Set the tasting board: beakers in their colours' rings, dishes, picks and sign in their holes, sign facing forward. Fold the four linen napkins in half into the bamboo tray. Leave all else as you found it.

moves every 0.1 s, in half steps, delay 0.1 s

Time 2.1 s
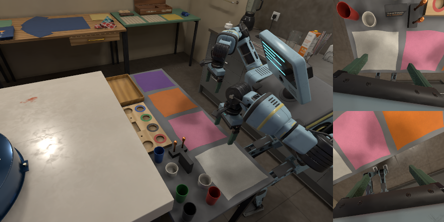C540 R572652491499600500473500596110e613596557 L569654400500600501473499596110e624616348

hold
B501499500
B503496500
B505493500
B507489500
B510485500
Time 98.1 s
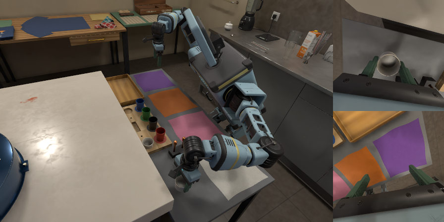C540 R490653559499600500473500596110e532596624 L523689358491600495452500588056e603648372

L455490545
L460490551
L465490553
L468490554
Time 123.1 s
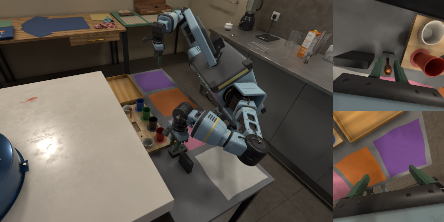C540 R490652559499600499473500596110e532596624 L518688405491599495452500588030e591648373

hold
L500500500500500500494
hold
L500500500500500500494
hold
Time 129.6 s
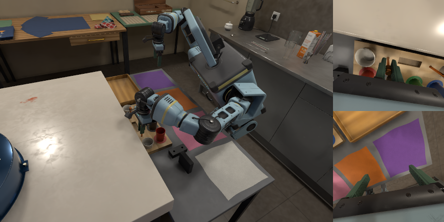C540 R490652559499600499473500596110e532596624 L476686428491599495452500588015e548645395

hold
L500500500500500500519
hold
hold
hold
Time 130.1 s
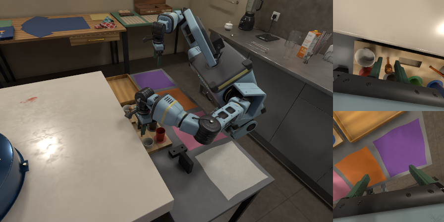C540 R490652559499600499473500596110e532596624 L476686428491599495452500588034e548645395

hold
hold
L500488500
L500476500
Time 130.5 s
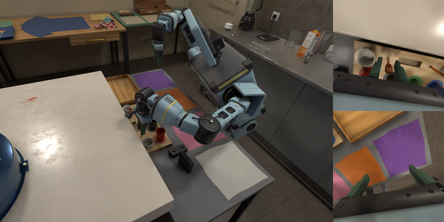C540 R490652559499600499473500596110e532596624 L476686427491600495452500588034e548645395

L499462503
L500452500500500500503
L508442494
L521440484500498500510
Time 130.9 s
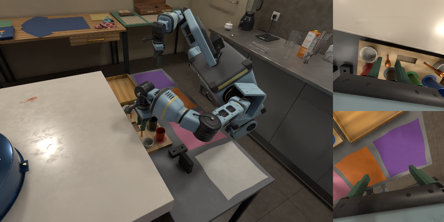C540 R490652559499600499473500596110e532596624 L476677428491599495452500588037e548642396

L544460467
L564486453499498498510e558498454
L574500446499498498500e571502448
L576500445500498500510
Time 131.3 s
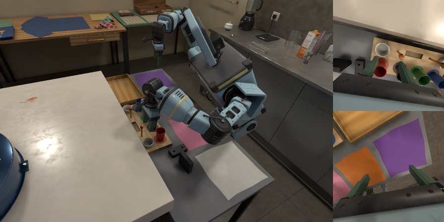C540 R490652559499600499473500596110e532596624 L487670419491599495451500587057e555639390

L576500445500496500500
L574500446500496500509
L576502445
L576502445501498497510
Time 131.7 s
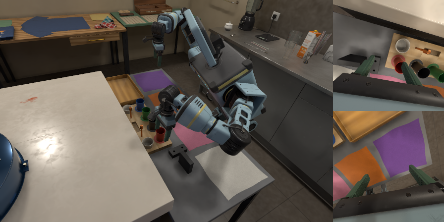C540 R490652559499600499473500596110e532596624 L504670407490599495449500586076e572641379

L574500446
L571500450499498498508
L567502454
L560502457500498500506
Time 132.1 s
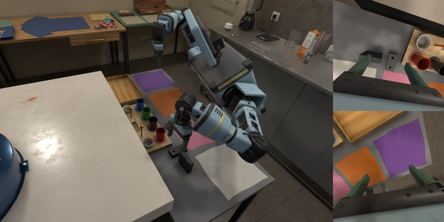C540 R490652559499600499473500596110e532596624 L520670396491599494448500585094e590644374

L550508461500496500500
L543516469
L528524480
L513528490
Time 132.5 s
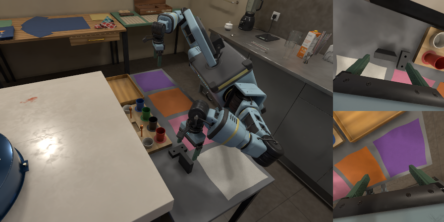C540 R490652559499600499473500596110e532596624 L531673388491599494447500584100e604646372

L505526496
L502520499
L500510500
hold
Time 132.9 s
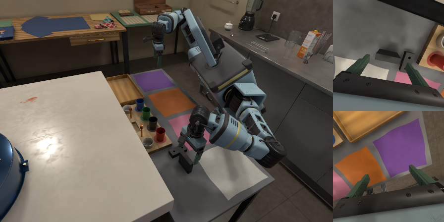C540 R490652559499600499473500596110e532596624 L532678387491599494447500585100e607648372

L500500500
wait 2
L499510498
L497522499500500500495
L497532499
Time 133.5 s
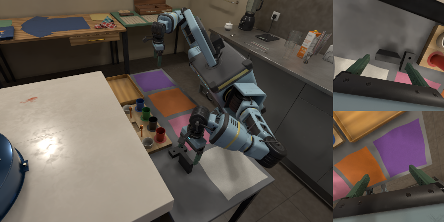C540 R490652559499600499473500596110e532596624 L532679387491599494446500584100e608648372

L497538499500500500496
L497540499
L500536500
L500528500
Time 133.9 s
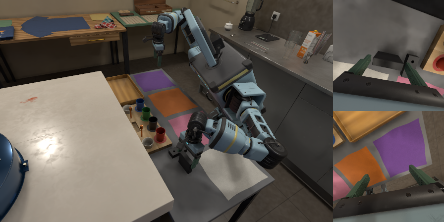C540 R490652559499600499473500596110e532596624 L531687387491599494446500584093e609650372

L500520500
L500510500
hold
L500500500
